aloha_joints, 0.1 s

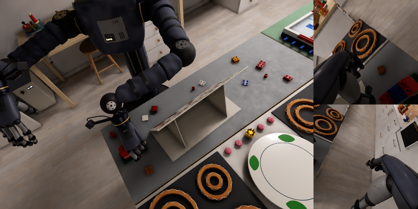R joints 85 43 -52 92 -112 92 -154, 610 -226 335, 0 0 -100, 97 25 0, 96, tips 15 -12 123, 21 106 124, 4 106 125, -13 107 122, -28 104 102. L joints 87 17 -92 79 50 -86 84, 651 78 133, -3 8 -100, -93 -36 0, 28, tips 16 -17 107, 16 -76 108, 6 -44 74, -10 -41 66, -22 -39 59. Torso joints 667. Base. Camera 893 267 796, -55 -12 -83, 4 98 -17
[1.518, 0.300, -1.614, 1.383, 0.876, -1.509, 1.465, 0.29, 0.016, -0.017, 0.107, 0.016, -0.076, 0.108, 0.006, -0.044, 0.074, -0.010, -0.041, 0.066, -0.022, -0.039, 0.059, 1.481, 0.755, -0.915, 1.606, -1.950, 1.598, -2.691, 1.00, 0.015, -0.012, 0.123, 0.021, 0.106, 0.124, 0.004, 0.106, 0.125, -0.013, 0.107, 0.122, -0.028, 0.104, 0.102, 0.667, 0.000, 0.000, 0.000]

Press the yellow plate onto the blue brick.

[1.479, 0.272, -1.639, 1.255, 0.847, -1.419, 1.366, 0.29, 0.016, -0.017, 0.106, 0.016, -0.075, 0.108, 0.006, -0.044, 0.074, -0.010, -0.040, 0.066, -0.021, -0.039, 0.059, 1.481, 0.756, -0.915, 1.606, -1.949, 1.598, -2.691, 1.00, 0.015, -0.012, 0.123, 0.021, 0.106, 0.124, 0.004, 0.106, 0.125, -0.013, 0.107, 0.122, -0.028, 0.104, 0.102, 0.667, 0.000, 0.000, 0.000]
